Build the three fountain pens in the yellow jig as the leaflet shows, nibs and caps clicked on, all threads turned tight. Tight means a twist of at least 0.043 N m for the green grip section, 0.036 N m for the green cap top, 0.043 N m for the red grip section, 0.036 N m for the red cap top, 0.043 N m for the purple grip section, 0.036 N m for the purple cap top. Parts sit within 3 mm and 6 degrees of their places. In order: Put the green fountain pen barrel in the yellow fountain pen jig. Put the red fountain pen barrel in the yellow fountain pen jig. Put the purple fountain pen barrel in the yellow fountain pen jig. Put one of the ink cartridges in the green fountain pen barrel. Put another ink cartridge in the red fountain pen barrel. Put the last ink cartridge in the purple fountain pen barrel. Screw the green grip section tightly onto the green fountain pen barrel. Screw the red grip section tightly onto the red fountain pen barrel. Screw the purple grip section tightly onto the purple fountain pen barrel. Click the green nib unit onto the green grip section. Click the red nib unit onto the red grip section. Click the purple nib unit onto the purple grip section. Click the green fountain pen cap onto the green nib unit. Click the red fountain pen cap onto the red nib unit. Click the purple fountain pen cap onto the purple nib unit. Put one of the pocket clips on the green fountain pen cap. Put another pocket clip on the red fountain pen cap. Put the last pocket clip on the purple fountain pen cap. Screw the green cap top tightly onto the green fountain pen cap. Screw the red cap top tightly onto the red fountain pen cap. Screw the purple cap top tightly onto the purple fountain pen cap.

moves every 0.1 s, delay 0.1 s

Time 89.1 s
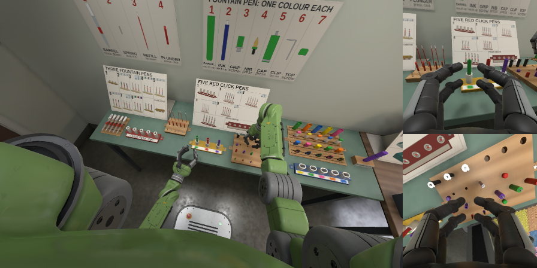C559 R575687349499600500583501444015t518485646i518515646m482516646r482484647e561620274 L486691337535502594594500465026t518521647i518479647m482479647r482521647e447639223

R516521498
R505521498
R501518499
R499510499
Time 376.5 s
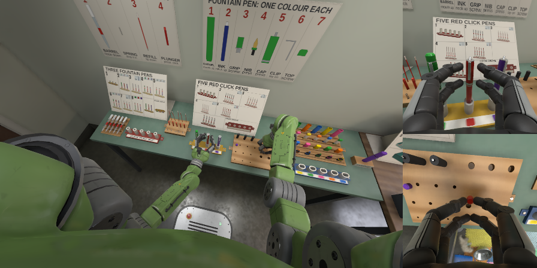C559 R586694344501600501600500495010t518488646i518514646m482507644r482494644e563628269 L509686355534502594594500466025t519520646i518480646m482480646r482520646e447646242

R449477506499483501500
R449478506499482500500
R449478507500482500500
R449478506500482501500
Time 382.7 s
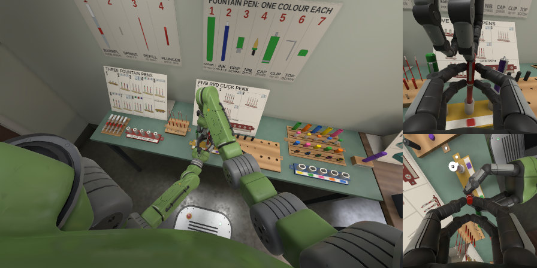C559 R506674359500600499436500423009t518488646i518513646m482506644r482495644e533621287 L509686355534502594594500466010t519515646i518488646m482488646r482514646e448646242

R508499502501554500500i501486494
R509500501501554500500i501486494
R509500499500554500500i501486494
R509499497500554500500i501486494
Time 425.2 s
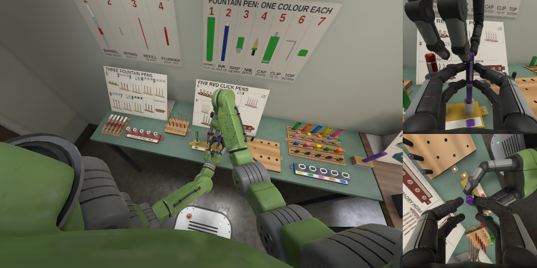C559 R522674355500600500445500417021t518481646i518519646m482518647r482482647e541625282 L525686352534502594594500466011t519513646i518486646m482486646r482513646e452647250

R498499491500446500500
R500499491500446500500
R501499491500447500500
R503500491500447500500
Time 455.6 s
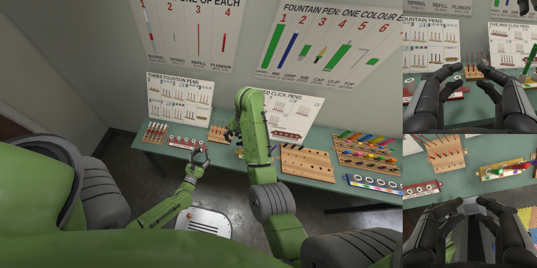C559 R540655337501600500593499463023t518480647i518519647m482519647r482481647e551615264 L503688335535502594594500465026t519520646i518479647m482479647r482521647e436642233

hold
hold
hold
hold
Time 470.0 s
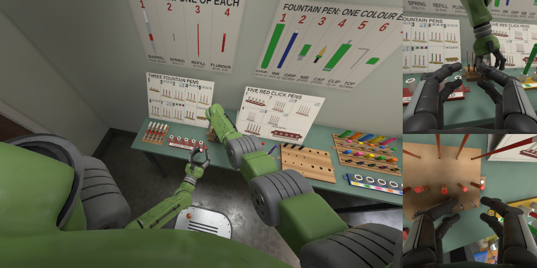C559 R537705363533594494592467481039t519472646i518528646m482528647r482472647e535612300 L502688335534502594594500466046t519531650i518470649m482470650r482530650e435642233

Rt500495502 Lt500535496i500463496m500463496r500537496
Lt500521495
Lm500491497
Rt500494501
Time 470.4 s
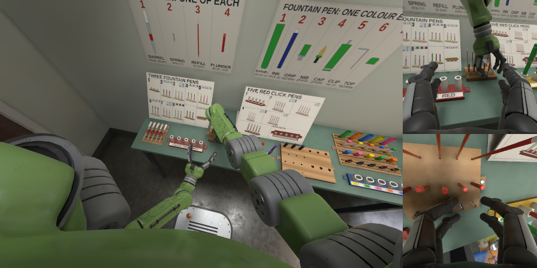C559 R537705363533594494592467481039t519472647i518528646m482528647r482472647e535612300 L502688335534502594594500466126t519571648i518429648m482429648r482571648e435642233

hold
hold
R503500498
R505499499
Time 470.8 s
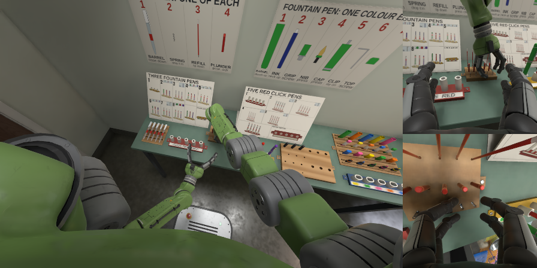C559 R537705363533594494592467481039t518472647i518528646m482528647r482472647e535612300 L502688335534502594594500466126t519574647i518427647m482426647r482574647e435642233

R508498499
R510497499t500497500
R511497498
R511497497t500502499
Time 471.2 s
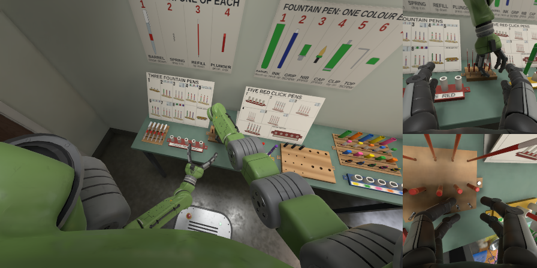C559 R540704363533594494592467482044t518467647i518528646m482528647r482472647e537614298 L502688335534502594594500466126t519574647i518427647m482426647r482574647e435642233

R509497497t500504499
R507497497
R505498498t500503500
R502499499
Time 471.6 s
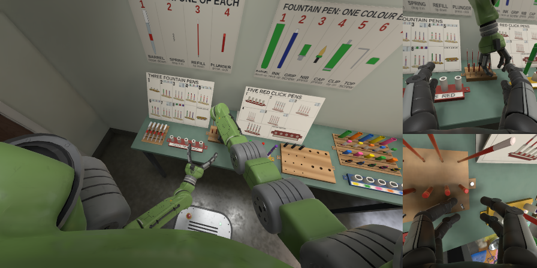C559 R543703363533594494592467481041t518471646i518528646m482528647r482472647e539616297 L502688335534502594594500466126t519574647i518427647m482426647r482574647e435642233

hold
hold
hold
R497500501
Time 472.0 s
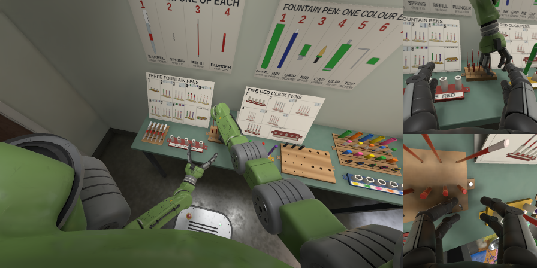C559 R544704363533594494592466482039t518472647i518528646m482528647r482472647e539615297 L502688335534502594594500466126t519574647i518427647m482426647r482574647e435642233

R493501503500500499500
R490502504
R489502503500500500500
R492500501
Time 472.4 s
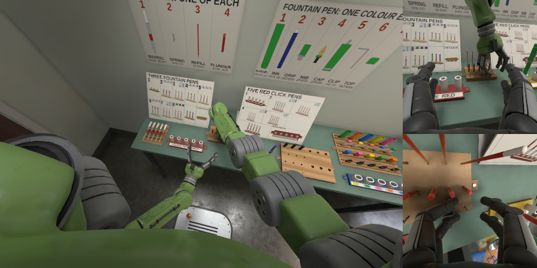C559 R540705364534594493592465482039t518472647i518528646m482528647r482472647e535608303 L502688335534502594594500466126t519574647i518427647m482426647r482574647e435642233

hold
hold
R501499498
hold
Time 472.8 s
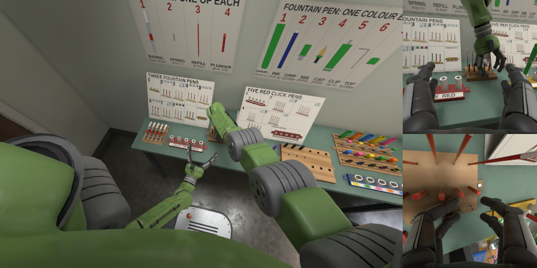C559 R539705364534594493592466482039t518472647i518528646m482528647r482472647e535607304 L502688335534502594594500466126t519574647i518427647m482426647r482574647e435642233

hold
R502499500501496504500e509531480
R504499499501492509500
R504501496501493511500
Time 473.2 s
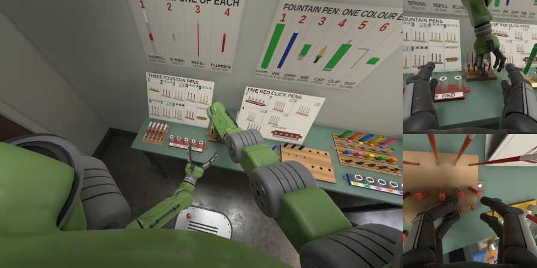C559 R539705365532595495593468483039t518472647i518528646m482528647r482472647e536612301 L502688335534502594594500466126t519574647i518427647m482426647r482574647e435642233

R500502500502496511500
R498504500502499508500
R497503500501500504500
R497502499
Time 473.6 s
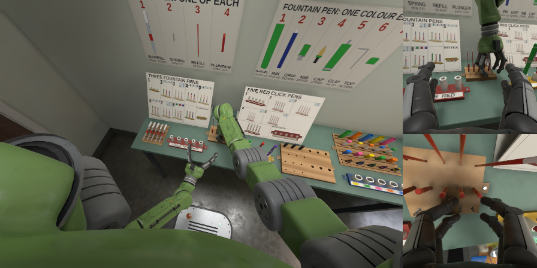C559 R538706365517598498598483489039t518472647i518528646m482528647r482472647e541621294 L502688335534502594594500466126t519574647i518427647m482426647r482574647e434642233

R497500498
R498500496t500499500
R499500496
R499500496t500498500r500499500
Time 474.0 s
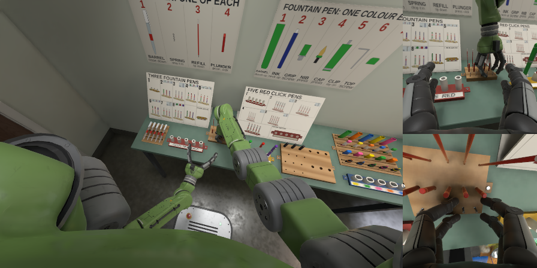C559 R537706365517599498598483489039t518473646i518528646m482528647r482473647e542621294 L502688335534502594594500466126t519574647i518427647m482426647r482574647e435642233

R498500496
R498500496
R498500496
R498500496
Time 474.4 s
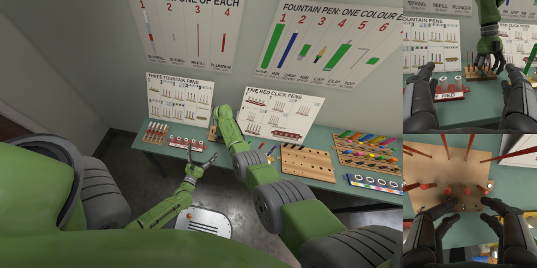C559 R536706364517599498598483489039t518472646i518528646m482528647r482472646e541623292 L502688335534502594594500466126t519574647i518427647m482426647r482574647e435642233

R498500496
Rt500498501
hold
R501499499
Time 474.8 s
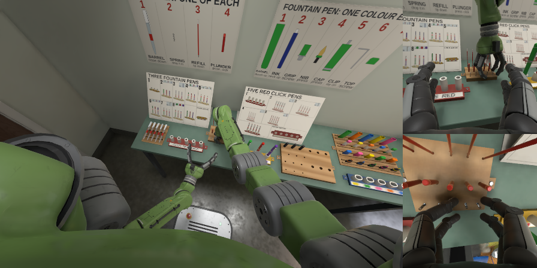C559 R536706363517599498598483489039t519472646i518528646m482528647r482472646e541623291 L502688335534502594594500466126t519574647i518427647m482426647r482574647e435642233

R502498500
R503496501
R503492502
R502488502t500501500
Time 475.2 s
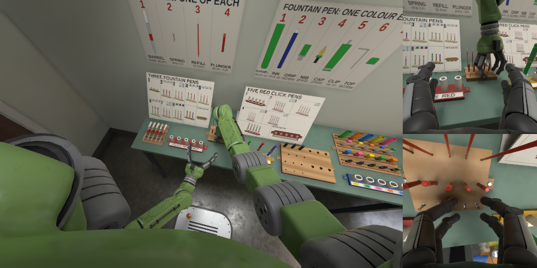C559 R536705364517599498598483489041t518471647i518528646m482528647r482472646e541623292 L502688335534502594594500466126t519574647i518427647m482426647r482574647e435642233

R502485501
R500484499500501502500
R497486496501502504500
R494485494501504507500
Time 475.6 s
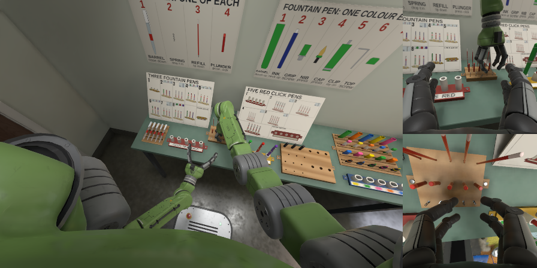C559 R536699364514599499598486488040t518472647i518528646m482528647r482472646e542624289 L502688335534502594594500466126t519574647i518427647m482426647r482574647e435642233

R493482492501505509500
R493482493501504509500
R494486494501504508500
R496491496
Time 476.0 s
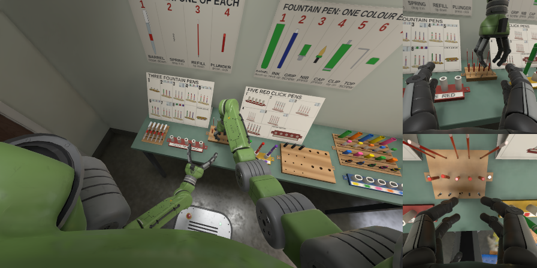C559 R533693361503600500598497482040t518472647i518528646m482528647r482472647e544627286 L502688335534502594594500466126t519574647i518427647m482426647r482574647e435642233

R499497497500501502500
R500499499
hold
hold
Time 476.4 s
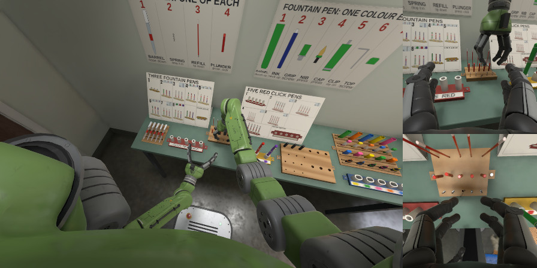C559 R532691361500600500598500480040t518472647i518528646m482528647r482472647e545628285 L502688335534502594594500466126t519574647i518427647m482426647r482574647e435642233

R504505500500496498500
R508510502500492495500
R511514503499488493500
R513516504499485492500
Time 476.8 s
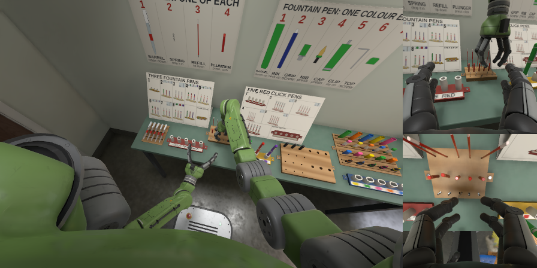C559 R535695362506600499599494491040t518472647i518528646m482528647r482472647e544627286 L502688335534502594594500466126t519574647i518427647m482426647r482574647e435642233

R511515503500486493500
R508512502500490495500
R505513500501495497500
R502514500501498499500
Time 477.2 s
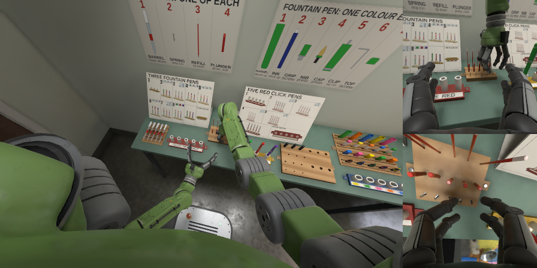C559 R539701363513599500599487506040t518472647i518528646m482528647r482472647e544626288 L502688335534502594594500466126t519574647i518427647m482426647r482574647e435642233

R500513499
R500509499
R500507498
R499504499
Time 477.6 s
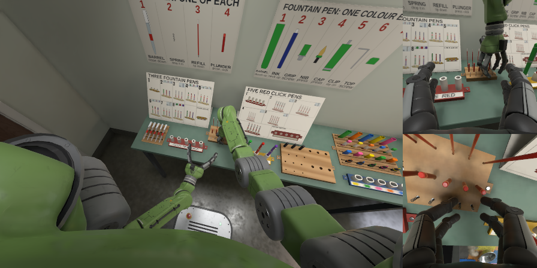C559 R539706363514599500599486507040t518472647i518528646m482528647r482472647e544626289 L502688335534502594594500466126t519574647i518427647m482426647r482574647e435642233

hold
Rt500499500
R500501498
R499501498
R498501498t500498500
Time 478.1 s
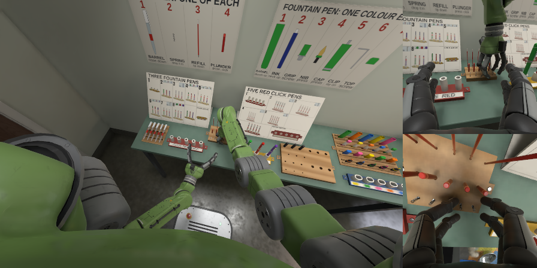C559 R538707363513599501599487507038t518474646i518528646m482528647r482472647e543626289 L502688335534502594594500466126t519574647i518427647m482426647r482574647e435642233

R498500497
R498500497t500496501
R497500497
R497500498
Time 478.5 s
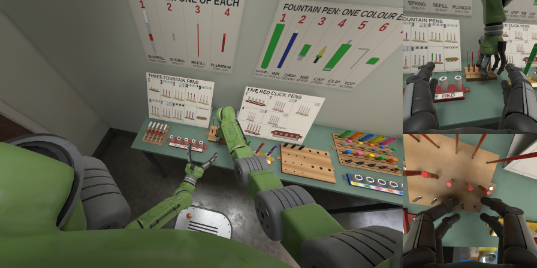C559 R538707363513599501599486507038t518473646i518528646m482528647r482472647e543626289 L502688335534502594594500466126t519574647i518427647m482426647r482574647e435642233

R498501498t500497501
R498501498
R498500497t500496501
hold
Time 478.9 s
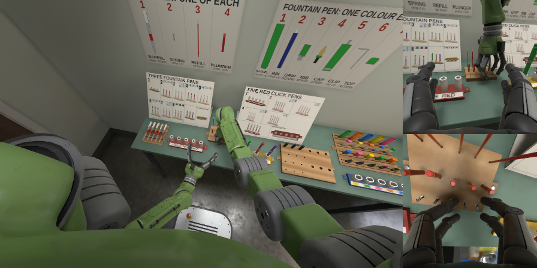C559 R536707363513599501599486507038t518473646i518528646m482528647r482472647e543626289 L502688335534502594594500466126t519574647i518427647m482426647r482574647e435642233

Rt500496501
R500500499
R501498500
R502495501
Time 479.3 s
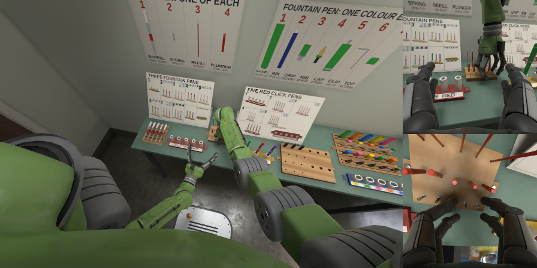C559 R536706363513599501599487507040t518471647i518528646m482528647r482472647e543626289 L502688335534502594594500466126t519574647i518427647m482426647r482574647e435642233

R503491501
R503486501t500502500
R502483500500501500500
R499484498500504502500
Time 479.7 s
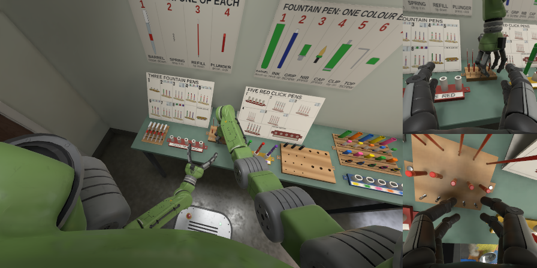C559 R537703363513599501599486507042t518469647i518528646m482528647r482472647e543626288 L502688335534502594594500466126t519574647i518427647m482426647r482574647e435642233

R496486497500508504500t500501499
R493485495500512506500
R491482494501514508500
R492484494501513507500
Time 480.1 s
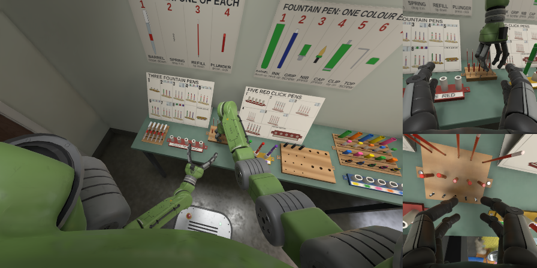C559 R535696362507600500600493493040t518472646i518528646m482528647r482472647e544627285 L502688335534502594594500466126t519574647i518427647m482426647r482574647e435642233

R494488495500510505500
R497493498499506503500
hold
hold
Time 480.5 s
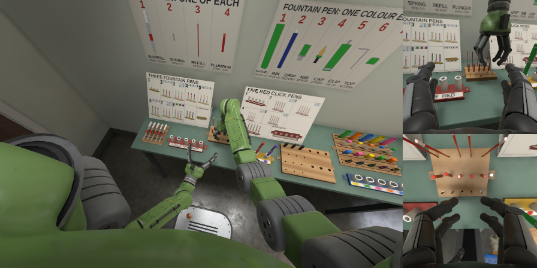C559 R532691361500600500598500480040t518472646i518528646m482528647r482472646e545628285 L502688335534502594594500466126t519574647i518427647m482426647r482574647e435642233

hold
hold
R501493497501504500500 L501499499t500497500i500502500m500503500r500498500
R501485496501509500500 L502499499t500491500i500508500m500508500r500492500
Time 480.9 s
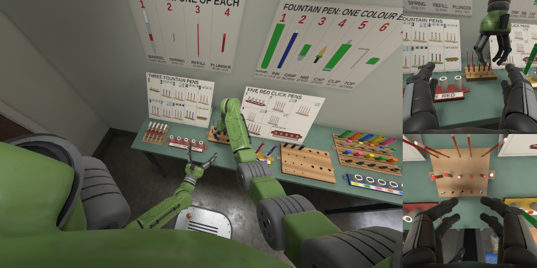C559 R532692361500600499598500480040t518472646i518528646m482528647r482472647e545627285 L502688335534502594594500466126t519574647i518427647m482426647r482574647e435642233

R502476495500514500500 L503500499499499500500t500488500i500511500m500511500r500489500
R503470494500518500500 L503500499t500490499i500510499m500511499r500490499
R504466493500521500500 L503499500499499501500t500493499i500510499m500511499r500490499
R506464493500522500500 L504499500t500494500i500511500m500511500r500490500
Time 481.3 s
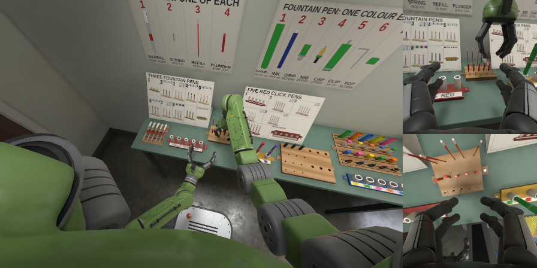C559 R533681359500600501591500459040t518472646i518528646m482528647r482472647e546628283 L503688335533503594594500467105t519561646i518439647m482440647r482561647e434642234

R510464493499523500500 L504500499499499500500t500494500i500512500m500512500r500489500
R513467492499524500500 L504500499499499500500t500494500i500512500m500513498r500488500
R517469492499524500500 L505500500498499501500t500493500i500512495m500512494r500489496
R522473491499524500500t500502500i500498500m500497500r500503500 L505500501t500492501i500512490m500513488r500489491
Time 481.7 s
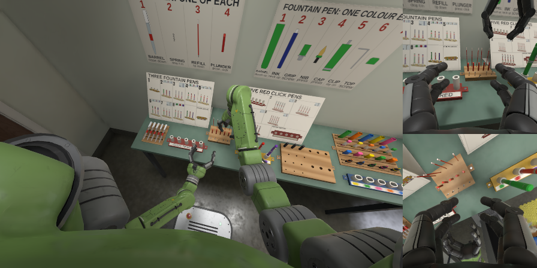C559 R537666356500600501572501430040t518472646i518528646m482528647r482472647e548625282 L504689335532505595595500468083t519553646i518454646m482455645r482547647e435642236

R528481490499525500500t500508500i500492500m500491500r500508500 L505500501499499501500t500491499i500513485m500512486r500487485
R531489489499525500500t500511500i500489500m500488500r500512500e512491493 L505500501498498501500t500491495i500511489m500511490r500489488e502501502
R534495488499523500500t500511500i500489500m500489500r500511500e513491491 L506500501t500491491i500510494m500510496r500489493
R535498488499522500500t500502500i500495499m500495499r500505499e513493490 L506500502498498501500t500491488i500509498m500510499r500490498e503499504
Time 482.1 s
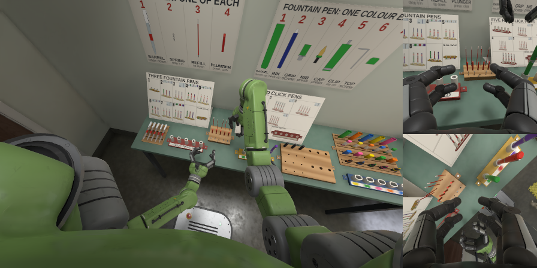C559 R548659353500600501546501411026t518479646i518521646m482521647r482479647e551623280 L506689336531507595595500469057t519543645i518469632m482470632r482532633e435643237

R533499490499522499500t500501500i500499500m500498500r500501500e512495492 L507500502497498501500t500489489i500511499m500512500r500489499e503503505
R530500491499520499500i500499500m500498500r500501500e510495493 L507501503496498501500t500491493i500505500m500505500r500489500e500503502
R523499493500515500500t500505498i500494498m500493498r500506498e508496494 L506500503492498502500t500492497i500505500m500505500r500495500e501502503
R516500494500510500500t500501500i500499500m500499500r500502500e506497496 L507500503489497503500t500493499i500504500r500496500e501500502
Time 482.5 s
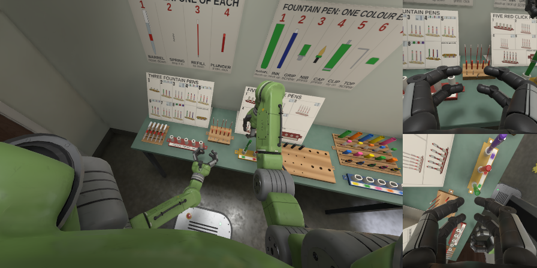C559 R563659349500600500513500401016t518483646i518516646m482515647r482484646e557620276 L509689338527513595596500472032t519528631i518480631m482482631r482518631e436644240

R508500496500505499500t500501500i500499500m500498500r500501500 L508500503487497504500t500490500i500504500e503500503
Rt500502500i500496499m500496499r500504499 L508501504486498504500t500499499i500502499m500502499r500497499e506500503
Rt500499500i500501500m500501500r500499500 L508501506485498504500t500498499i500506498m500506498r500494498e509500504
Rt500502500i500496499m500497499r500504499 L508501506485497504500t500496500i500501500m500501500r500499500
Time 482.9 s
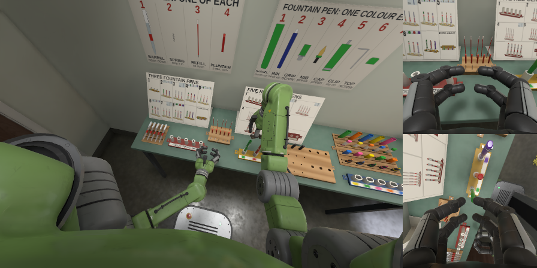C559 R566659348500600500506500400010t518486646i518512645m482510646r482488645e558620275 L512691340523533592597500476021t519521630i518484630m482485630r482515630e439644241

Rt500500501i500502501m500504501r500498501 L508501507485497504500t500497500i500501500m500501500r500499500
Rt500501500i500499500m500498500r500502500 L508502508484498504500t500496499i500503499m500503499r500497499
Rt500500501i500502501m500503501r500497501 L508502508482498504500t500498501i500499501m500498501r500502501
Ri500502501 L508502509480498505500t500498501i500498501r500503501
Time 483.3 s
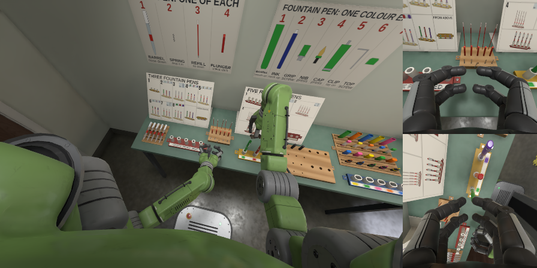C559 R566660348500600500507500400010t518486646i518512645m482511646r482489646e558620275 L515693343517554583598500480014t519517630i518487629m482488630r482512630e446645245

L508503511477500506500
L508505513475500506500
L508505514476500505500
L507505514477500505500
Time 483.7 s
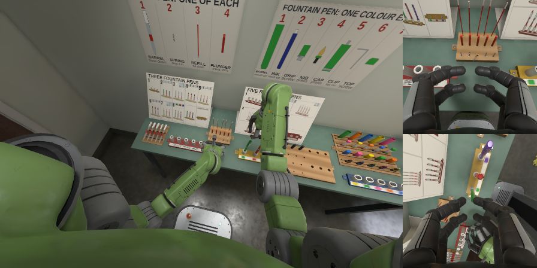C559 R566659348500600500507500400011t518486647i518514646m482513646r482486646e558620275 L518695347512576564598500481015t519515631i518485630m482485631r482515631e456646253

L506505513478500505500
L505504511480500504500
L504505508485501503500
L503505507490501503500
